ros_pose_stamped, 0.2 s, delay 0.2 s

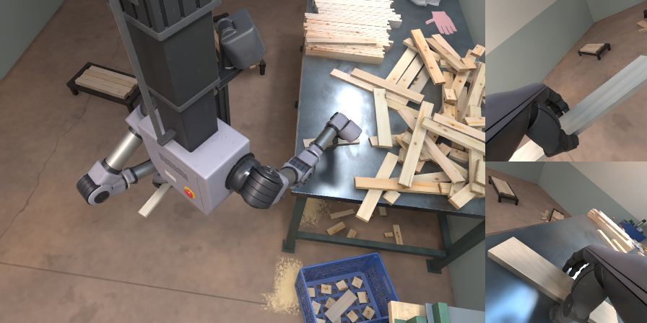R 665 -147 814, 0 0 -100, 69 73 0, 63, tips 15 7 124, 24 86 125, 5 85 125, -14 87 122, -36 86 109. L 15 292 759, 0 0 -100, 15 -99 0, 34, tips 15 -22 125, 23 -71 125, 5 -71 125, -13 -71 122, -32 -66 109. Base. Camera -356 -526 2119, 41 39 -82, 67 -74 -2
right_pose: {position: {x: 0.6646, y: -0.1472, z: 0.8142}, orientation: {x: -0.369, y: -0.929, z: -0.001, w: 0.003}}
right_gripper: {position: 0.0632}
right_thumb: {thumb_x: 0.0154, thumb_y: 0.0072, thumb_z: 0.1244}
right_index: {index_x: 0.0240, index_y: 0.0856, index_z: 0.1253}
right_middle: {middle_x: 0.0050, middle_y: 0.0852, middle_z: 0.1248}
right_ring: {ring_x: -0.0143, ring_y: 0.0865, ring_z: 0.1216}
right_little: {little_x: -0.0363, little_y: 0.0864, little_z: 0.1094}
left_pose: {position: {x: 0.0149, y: 0.2918, z: 0.7588}, orientation: {x: 0.997, y: 0.078, z: 0.002, w: 0.001}}
left_gripper: {position: 0.0344}
left_thumb: {thumb_x: 0.0154, thumb_y: -0.0217, thumb_z: 0.1245}
left_index: {index_x: 0.0226, index_y: -0.0710, index_z: 0.1255}
left_middle: {middle_x: 0.0050, middle_y: -0.0711, middle_z: 0.1254}
left_ring: {ring_x: -0.0130, ring_y: -0.0714, ring_z: 0.1216}
left_little: {little_x: -0.0320, little_y: -0.0659, little_z: 0.1088}
base: {forward: 0.0000, left: 0.0000, turn_left: 0.000}

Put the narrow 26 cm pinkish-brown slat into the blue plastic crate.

right_pose: {position: {x: 0.6638, y: -0.1478, z: 0.8122}, orientation: {x: -0.370, y: -0.929, z: 0.000, w: 0.004}}
right_gripper: {position: 0.0417}
right_thumb: {thumb_x: 0.0154, thumb_y: 0.0193, thumb_z: 0.1244}
right_index: {index_x: 0.0228, index_y: 0.0730, index_z: 0.1253}
right_middle: {middle_x: 0.0050, middle_y: 0.0734, middle_z: 0.1251}
right_ring: {ring_x: -0.0131, ring_y: 0.0744, ring_z: 0.1216}
right_little: {little_x: -0.0338, little_y: 0.0746, little_z: 0.1095}
left_pose: {position: {x: 0.0148, y: 0.2918, z: 0.7592}, orientation: {x: 0.997, y: 0.078, z: 0.002, w: 0.001}}
left_gripper: {position: 0.0190}
left_thumb: {thumb_x: 0.0179, thumb_y: -0.0502, thumb_z: 0.1155}
left_index: {index_x: 0.0226, index_y: -0.0555, index_z: 0.1213}
left_middle: {middle_x: 0.0050, middle_y: -0.0617, middle_z: 0.1225}
left_ring: {ring_x: -0.0150, ring_y: -0.0685, ring_z: 0.1208}
left_little: {little_x: -0.0322, little_y: -0.0658, little_z: 0.1088}
base: {forward: 0.0001, left: -0.0001, turn_left: 0.000}
